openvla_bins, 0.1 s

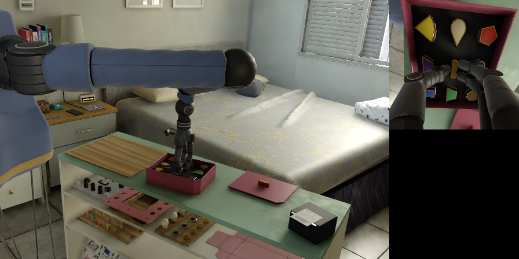R -54 155 1663, -5 93 37, 39 -32 86, 14, tips 0 -20 176, 15 18 177, -15 17 178. Base. Camera 798, 5 -94 -35

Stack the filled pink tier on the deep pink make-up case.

128 123 126 128 128 128 60 128 126 128 128 129 128 128 129 128 128 128 128
